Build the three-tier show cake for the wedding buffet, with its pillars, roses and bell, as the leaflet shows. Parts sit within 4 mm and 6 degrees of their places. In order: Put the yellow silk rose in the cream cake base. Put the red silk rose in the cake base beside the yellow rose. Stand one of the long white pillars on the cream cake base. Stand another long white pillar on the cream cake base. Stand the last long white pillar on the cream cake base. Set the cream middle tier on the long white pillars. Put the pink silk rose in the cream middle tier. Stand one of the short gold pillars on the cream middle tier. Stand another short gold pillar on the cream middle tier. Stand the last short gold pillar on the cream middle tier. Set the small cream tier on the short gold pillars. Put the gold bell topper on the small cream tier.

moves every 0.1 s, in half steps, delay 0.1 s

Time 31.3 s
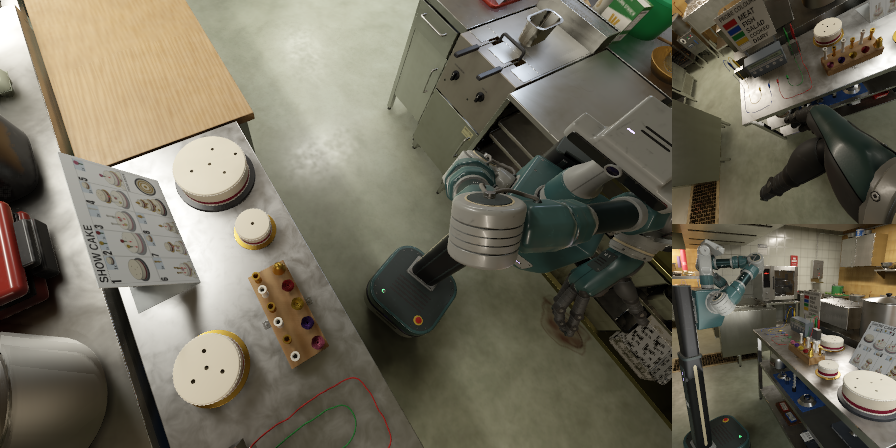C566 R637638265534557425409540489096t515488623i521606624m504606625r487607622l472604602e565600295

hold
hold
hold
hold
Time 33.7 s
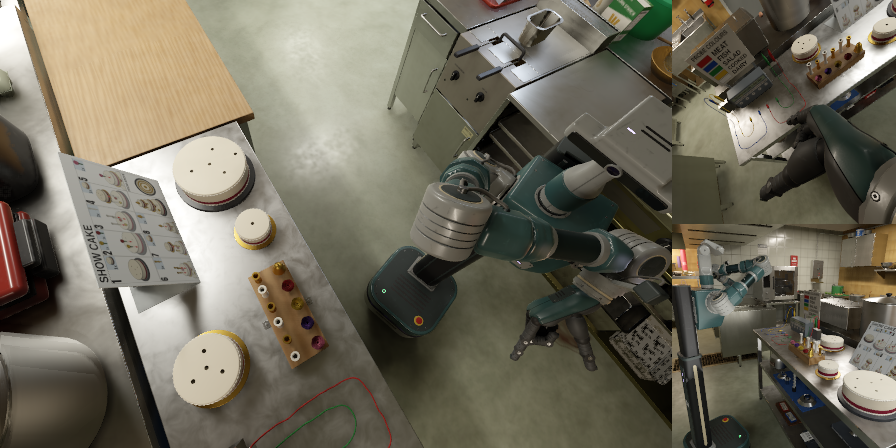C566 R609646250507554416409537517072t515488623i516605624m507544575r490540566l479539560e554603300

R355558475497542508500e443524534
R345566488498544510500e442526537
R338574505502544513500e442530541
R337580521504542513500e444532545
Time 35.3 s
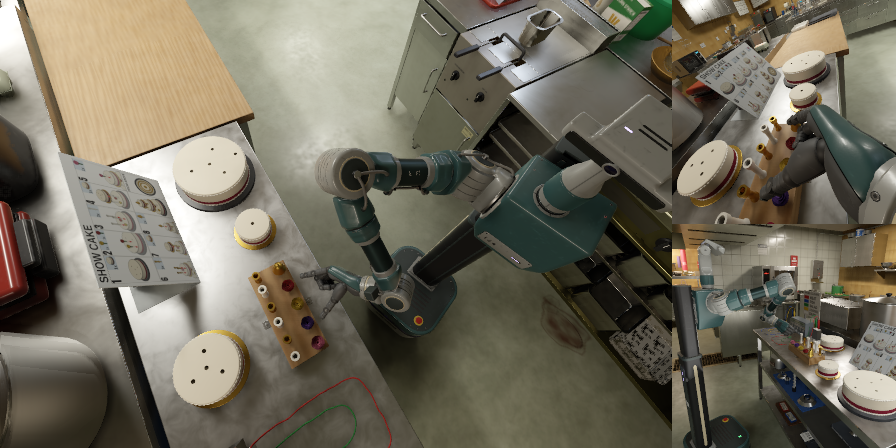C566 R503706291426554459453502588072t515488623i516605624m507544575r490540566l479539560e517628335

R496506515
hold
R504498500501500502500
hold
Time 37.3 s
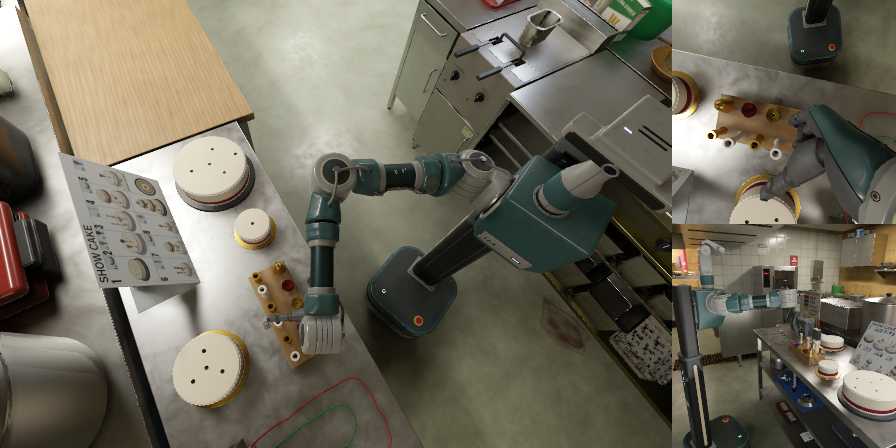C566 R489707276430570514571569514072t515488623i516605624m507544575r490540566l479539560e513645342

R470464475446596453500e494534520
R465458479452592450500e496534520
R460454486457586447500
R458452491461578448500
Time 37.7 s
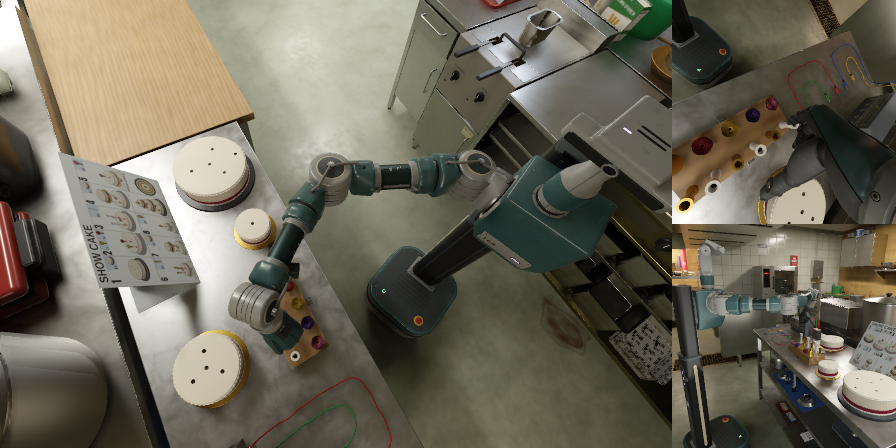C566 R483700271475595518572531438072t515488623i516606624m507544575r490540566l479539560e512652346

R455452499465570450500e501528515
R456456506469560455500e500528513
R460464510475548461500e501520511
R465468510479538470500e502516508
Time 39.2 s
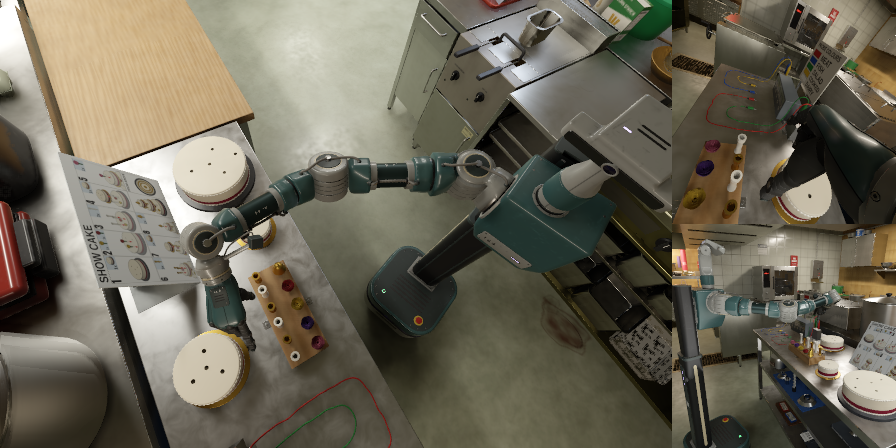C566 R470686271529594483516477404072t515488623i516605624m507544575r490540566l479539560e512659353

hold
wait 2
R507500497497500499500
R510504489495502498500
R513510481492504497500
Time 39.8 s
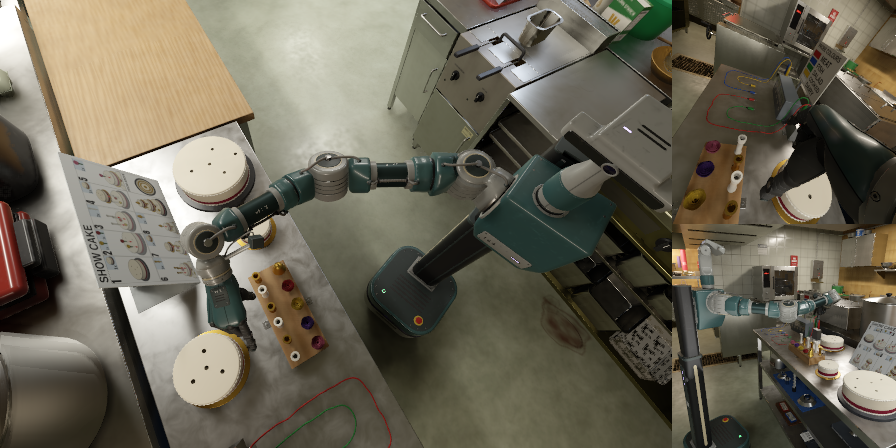C566 R470686270529594481515476404072t515488623i516605624m507544575r490540566l479539560e512660353

R517512470489506496500
R519516462484508494500
R523516456480510492500
R528518453477514489500
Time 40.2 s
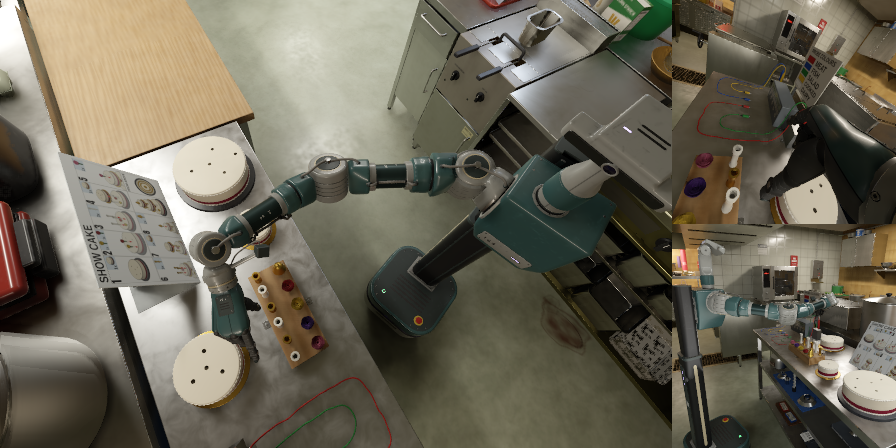C566 R473690263532590471509466406072t515488623i516606624m507544575r490540566l479539560e512666355

R532516451473518486500e509552514
R531512454472520483500e513558514
R530510457470522479500e517558516
R530506461468526475500e518556523
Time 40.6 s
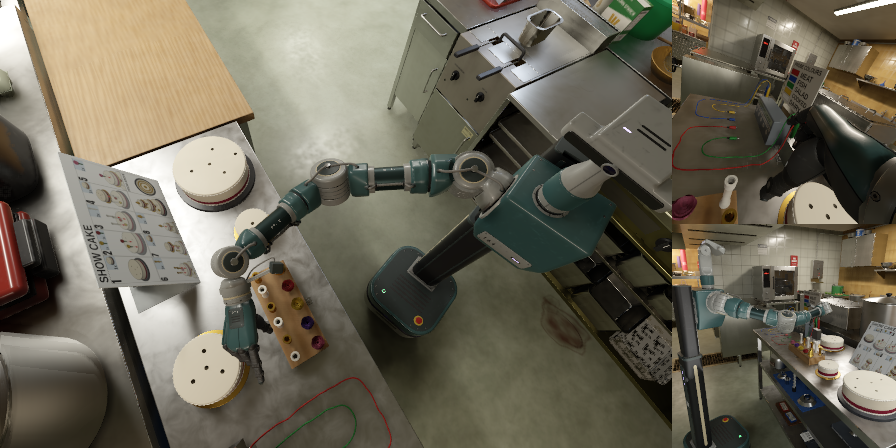C566 R480693251536578450492449415072t515488623i516606624m507544575r490540566l479539560e515677359

R526504472469530473500e523558529
R523500482472532469500e526558532
R517500494472534465500
R510500506473538462500
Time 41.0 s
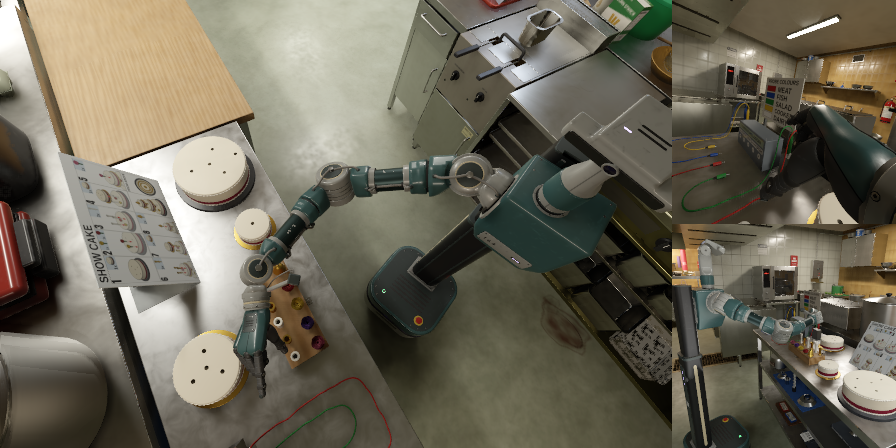C566 R484693245537559429466437430072t515488623i516606624m507544575r490540566l479539560e519686364

R505502520476540460500
R501504530479540461500
R499508538481538460500
R498514546484538461500
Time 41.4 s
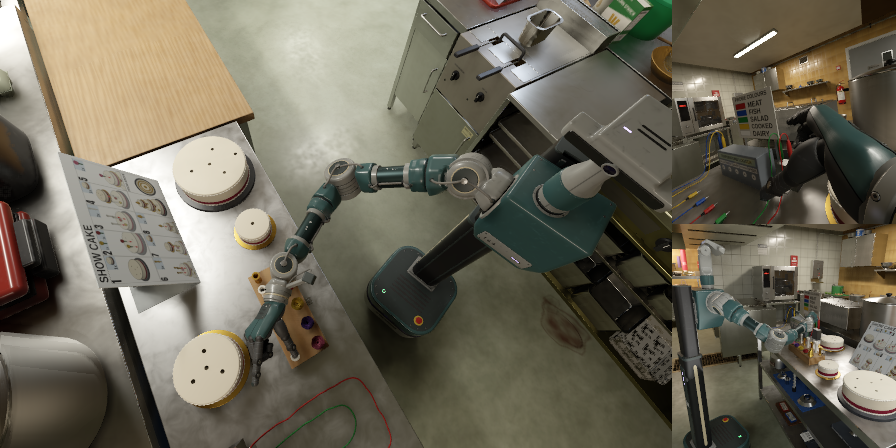C566 R485692248527535410431442457072t515488623i516606624m507544575r490540566l479539560e525695374

R498518552488538461500
R498520556491536462500
R499522558492534464500
R503524556495532467500
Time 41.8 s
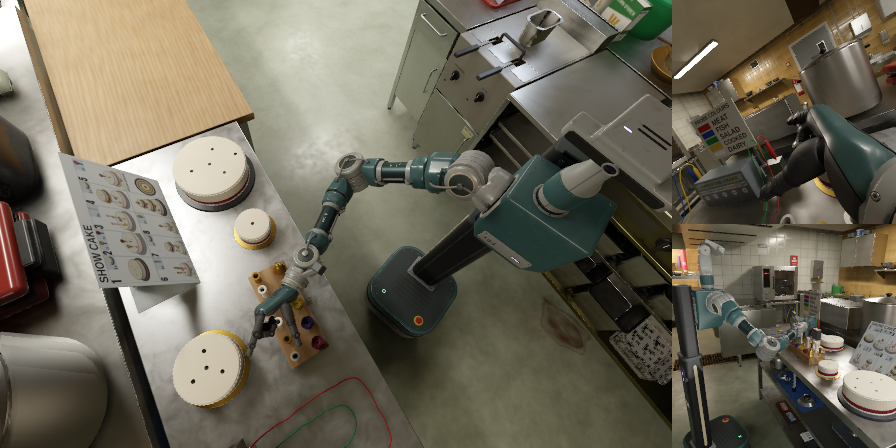C566 R482696261506520402406467488072t515488623i516606624m507544575r490540566l479539560e536702387

R508524554499528470500
R509524551499524474500
R508522545500520478500
R509518538500518482500e522504523
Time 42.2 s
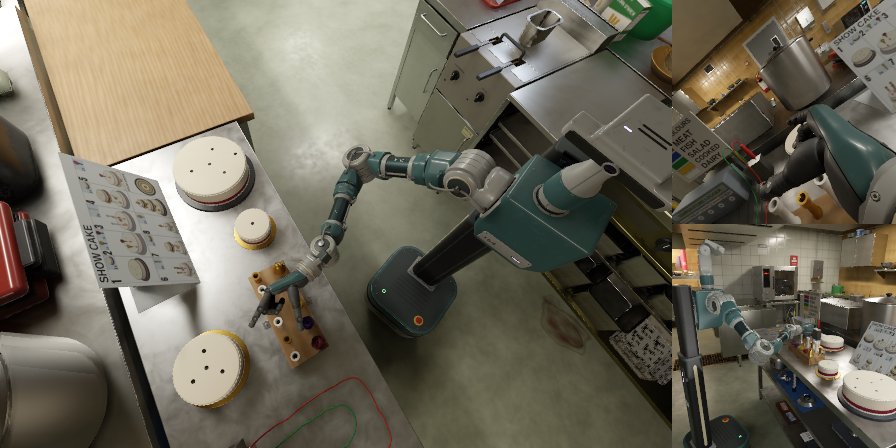C566 R483701272491518402401486506072t515488623i516606624m507544575r490540566l479539560e540703394

R510512531502514486500e519506517
R510510522502510490500e513502514
R507506514502506495500
hold
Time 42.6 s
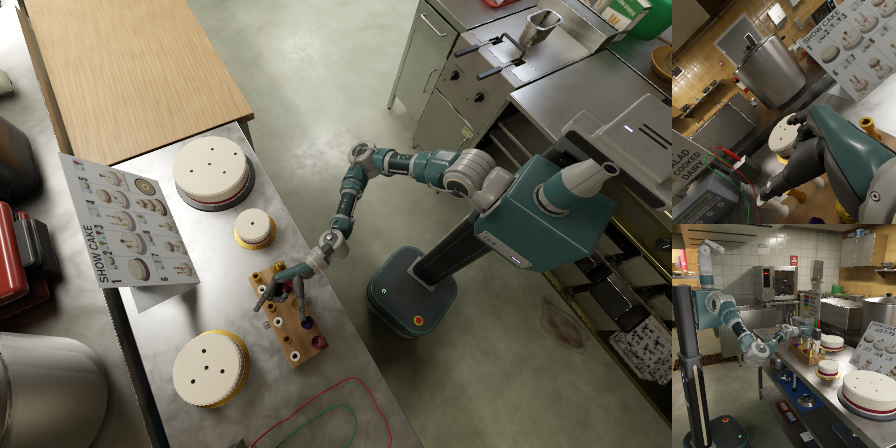C566 R484704279483521404402498517072t515488623i516605624m507544575r490540566l479539560e544703398

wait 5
R502498499
hold
hold
R503500501500502500500
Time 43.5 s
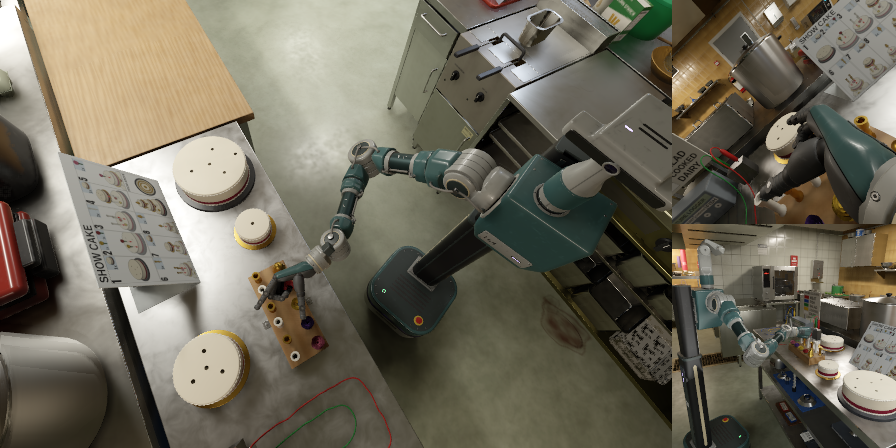C566 R484705280482522404402498518072t515488623i516605624m507544575r490540566l479539560e544703398

R506504504504504498500t500506501i499495501
R512512507507508497500t500511501i499489501
R519522511513512494500t500512501i500489501
R522528514519514493500t500513500i500488500
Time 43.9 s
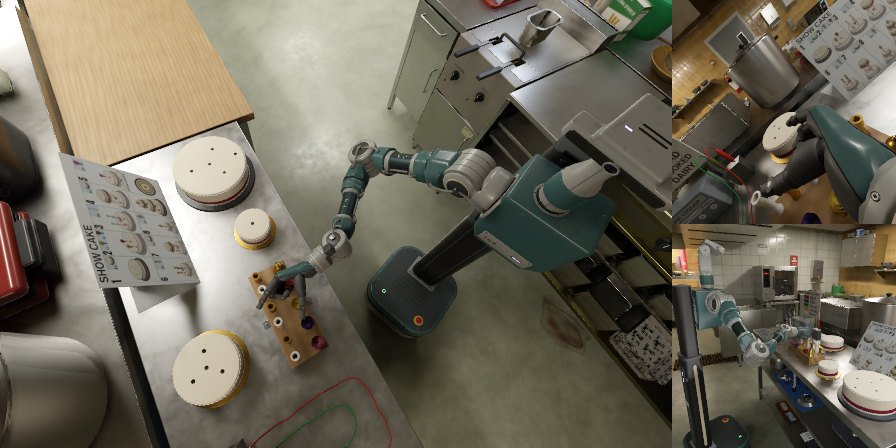C566 R484706281479524405402499521063t515493624i515600625m507544575r490540566l479539560e544703398

R523534516522518491500t500513500i500487500
R524536517522520491500t500513500i500487500e497504493
R527538518524520491500t500508500i500492500
R525538519524518491500t500511500i501491500m500500498r500501499l500500499
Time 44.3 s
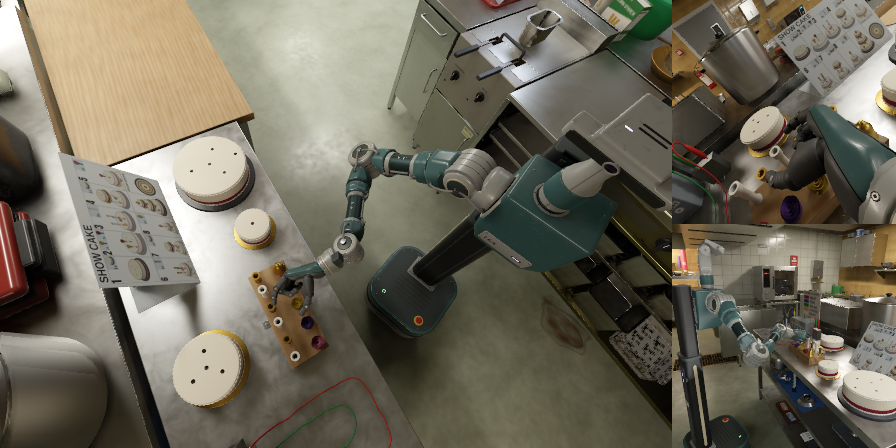C566 R488714285469540414406501534040t515509624i515584625m507544575r490540566l479539560e544704397

R523534516520516490500t499500500i500498500m500500499
R519528513519516493500t500503500i500497500
R518520509515512495500t500504499i500494499
R512514506509508496500t502518497i502481497m500500498r500500498l500500498
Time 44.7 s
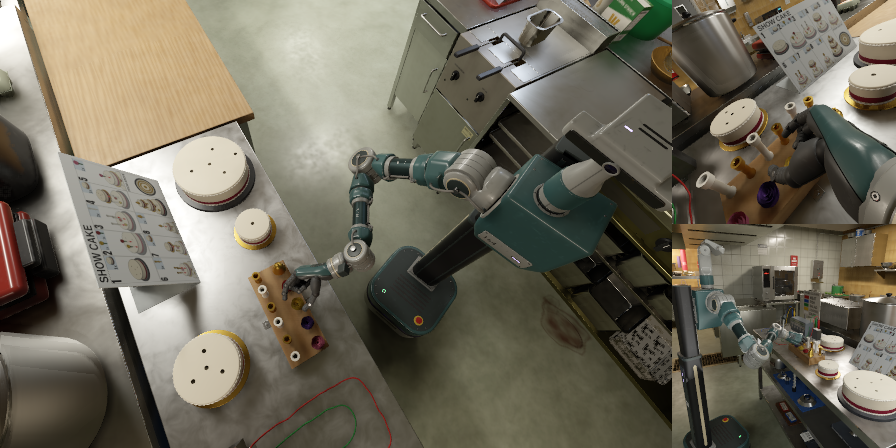C566 R493722289462555426411500546031t515515624i515578625m507544574r490541565l479539559e545708393

Rt500501500i500499500m500500501r500500501l500500501
R503502501i499506501
hold
hold
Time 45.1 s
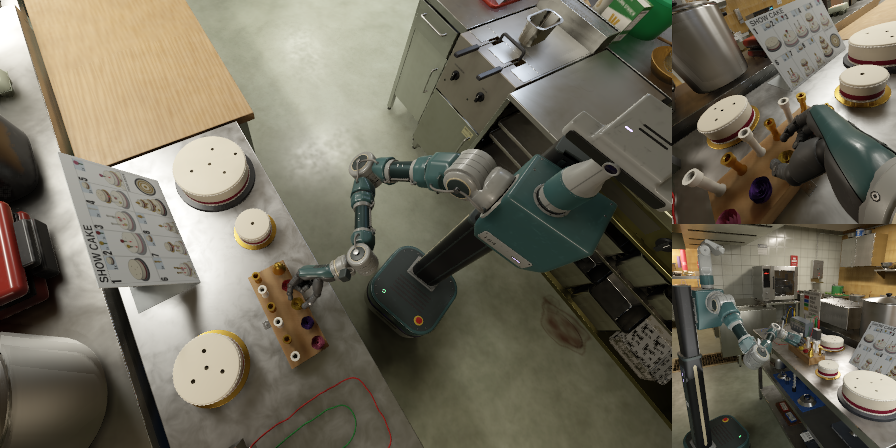C566 R494724290460559429413500549022t515521624i516572625m507543574r490541566l478539559e545710392

R501514502
R501528502e505500506
R501534502e507504505
R500534500e509506505
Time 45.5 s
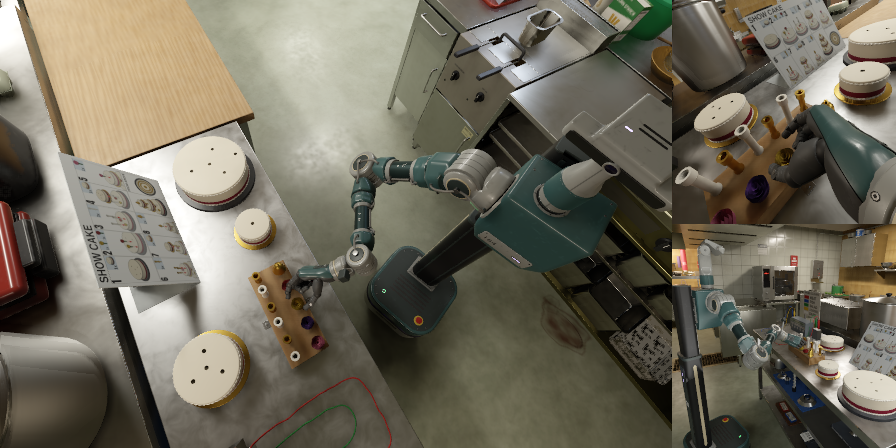C566 R493729290460559429413500549028t515517624i515576625m507544575r490541566l478539560e546710392

R503528501
R504518500
R504510500
hold
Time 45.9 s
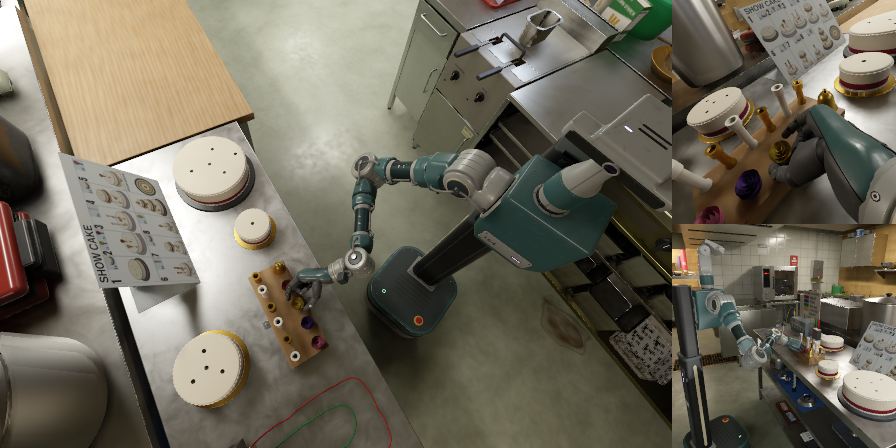C566 R493734290460559429413500549028t515517624i515576625m507543575r490541566l478539560e548711392

hold
Rt500504500i500497500
Rt500506500i500495500
hold
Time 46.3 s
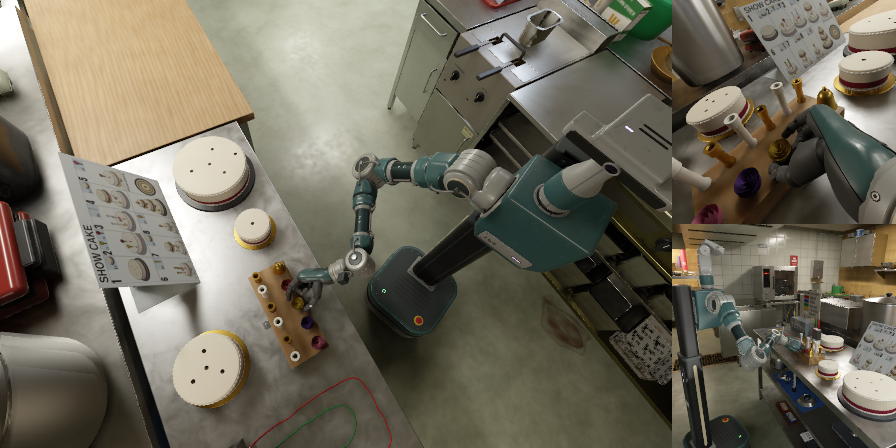C566 R493734290460559430413500549025t515519624i515575625m507543574r490541566l478539560e548712392

Rt500504500i500495500
Rt500504500i500495500
R502498499t500499500i500498500
Rt500503499i500496499m500500499r500500499l501500499
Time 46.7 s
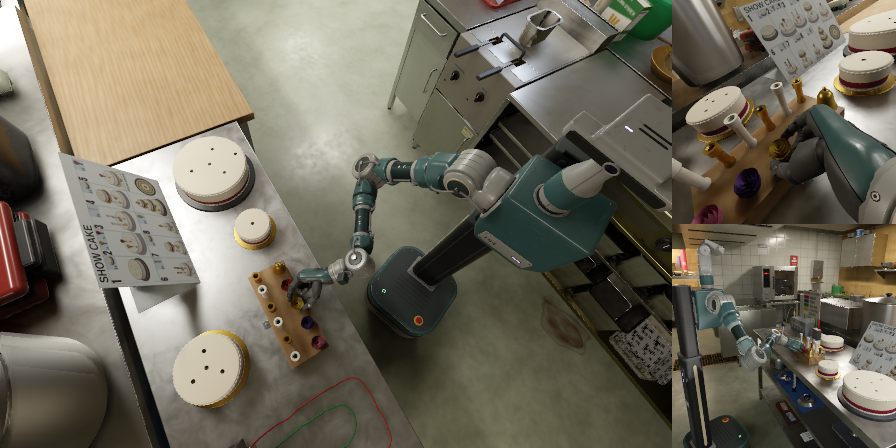C566 R493734290460559430413500549019t515523624i515571626m507543574r490541566l478539560e548712392

Rt501504499i501496499m500500497r500500497l501500497
R502496499t501506499
R503478501m500500497r500500497
R503456501m500500497r500500497l500501498
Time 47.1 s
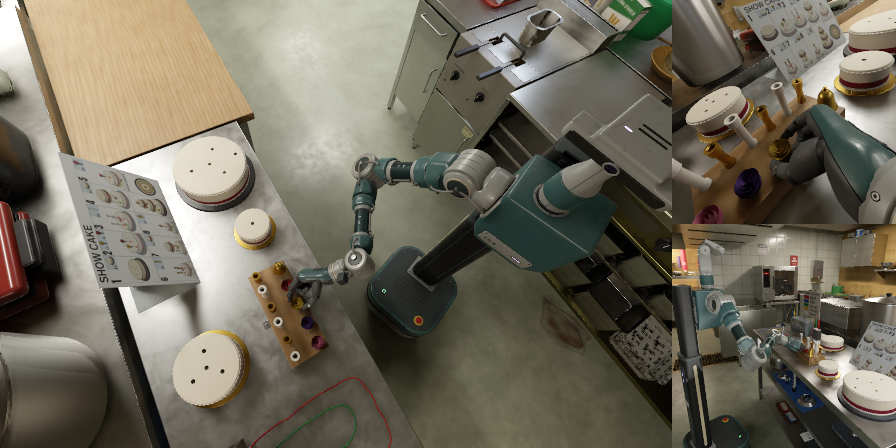C566 R493733290460559429413500549018t515524624i515570625m507543571r490541563l479539557e548711392

R504440503e479480503
R503436505500502500500m500500498r500501498l500501498e478476504
R501446521500506500500e485474514
R498462541500508500500
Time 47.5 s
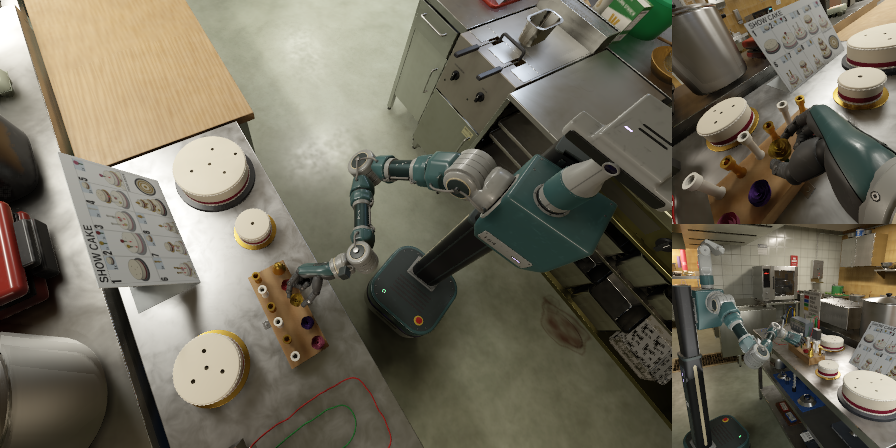C566 R493721291460559430414500550018t515524624i515570625m507543569r490541561l479540555e544708393

R495470567500514500500
R492472586500518500500
R484476596500520500500e515446568
R476480598500522500500e521446566
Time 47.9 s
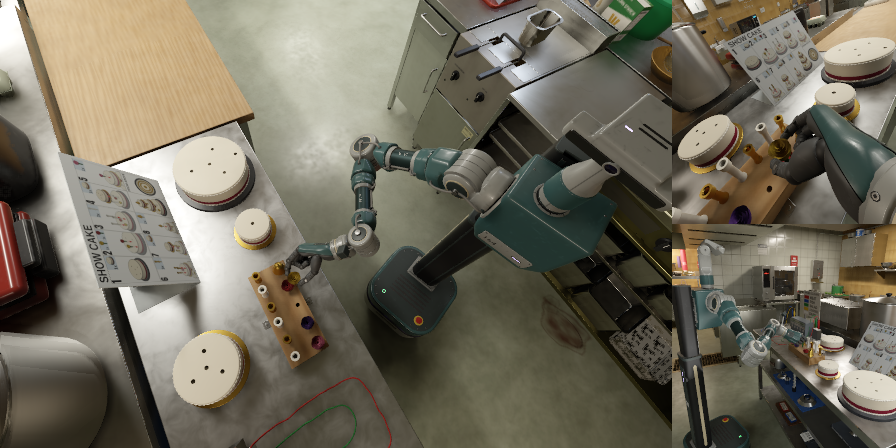C566 R490715310451559436421501561017t516525624i515570625m507543569r490541561l479540555e546697406

R467484598501524502500e530460557
R462486596501524502500e540480547
R457488594500524500500i500495499m500501499r500500499e545494538
R454490593500524500500l500500499e543500530
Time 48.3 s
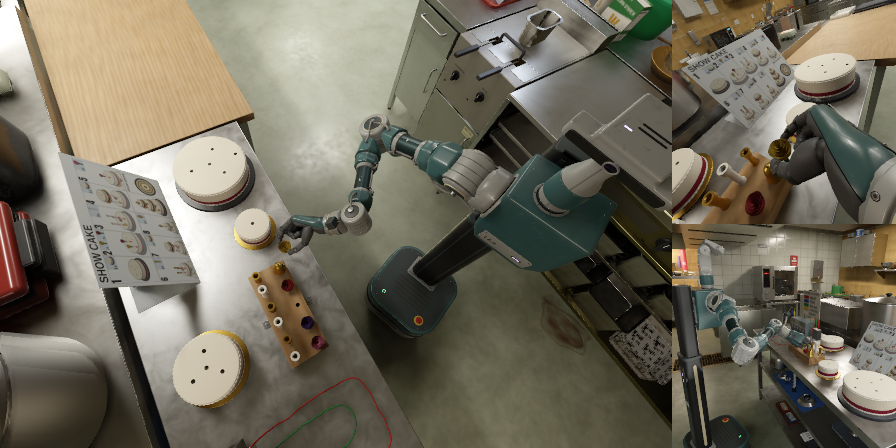C566 R482712329442559444431501572017t516525624i515570625m507543569r490541561l479540555e551692414

R452494594500524500500e540504523
R451494592501522502500i500497500e536506518
R450492591501522502500t499503500e527504514
R450492591500524500500l501500501e520506508
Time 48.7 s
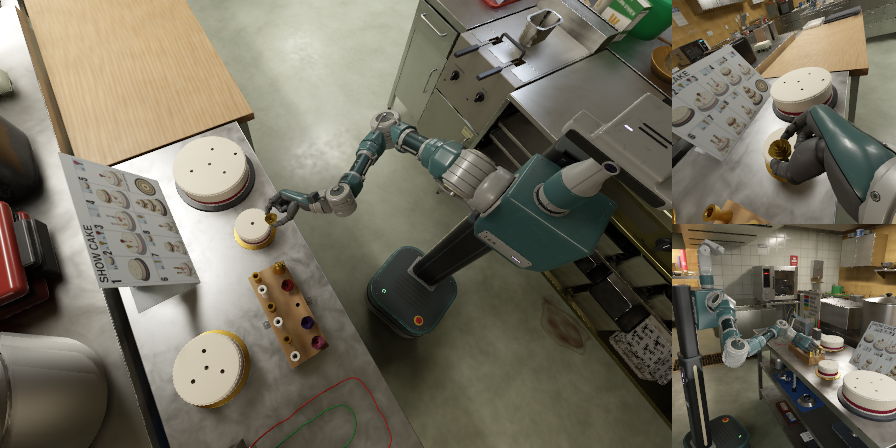C566 R469710353432559456445500584017t515525624i515570625m507544568r490541560l478540554e561692420

R450494591500524500500t500504499i501495499e512502506
R449494591500522500500e507498505
R449492591500522500500e501498502
R450492591501524502500e495498498
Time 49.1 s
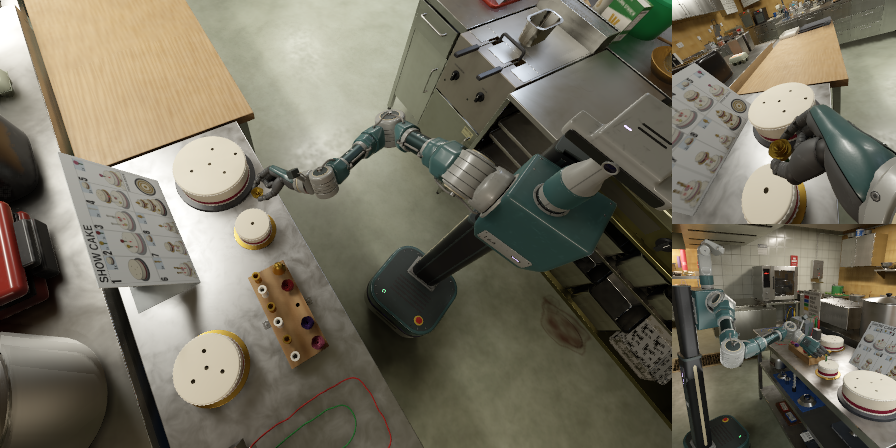C566 R459709371427559466458501591017t515524624i515569625m507544568r490541560l479540555e562692421

R450494591501524502500e489496496
R450492591500522500500e485492496
R450492591500522500500e477490493
R450494589500522500500e471488492
